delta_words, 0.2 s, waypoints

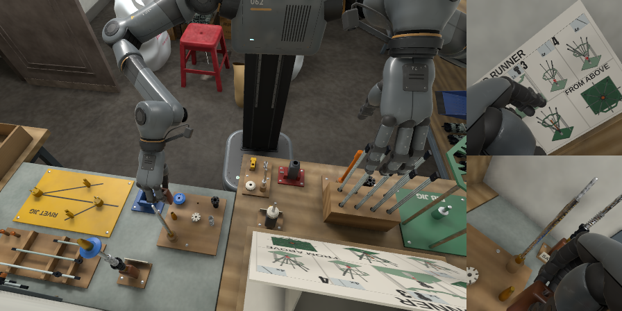R -209 651 337, 0 100 -4, -17 -4 -99, 17, tips 17 30 123, 25 64 125, 6 63 124, -13 42 57. L 234 348 280, 0 100 0, 8 0 100, 96, tips 17 13 122, 29 -106 123, 6 -107 125, -18 -107 121. Base. Camera 778, -1 82 58, 100 1 0

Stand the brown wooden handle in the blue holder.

R left 50 down 10 away 20 tipaway 1 close 14t502515496i499492498m500494498r500501500 L left 1 near 1 tipaway 0 B500500500
